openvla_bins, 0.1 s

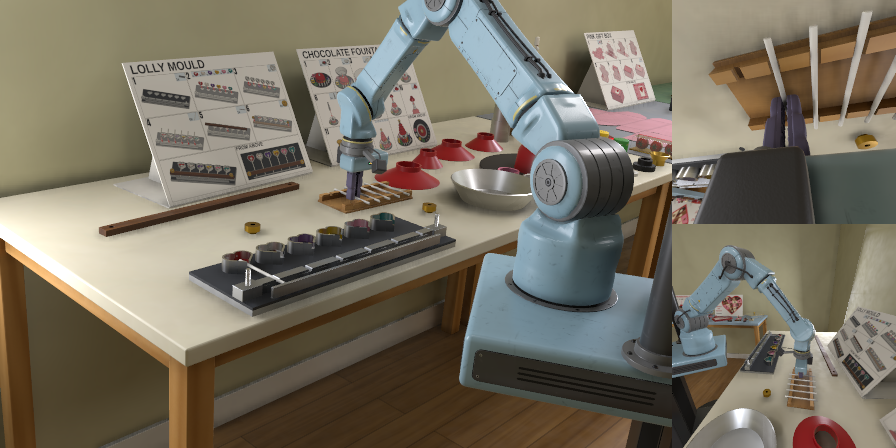R 35 -64 1649, -8 94 34, 75 -17 64, 4. Base. Camera 1303, 7 -94 -34

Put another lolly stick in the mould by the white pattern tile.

128 125 127 128 128 128 3 128 128 128
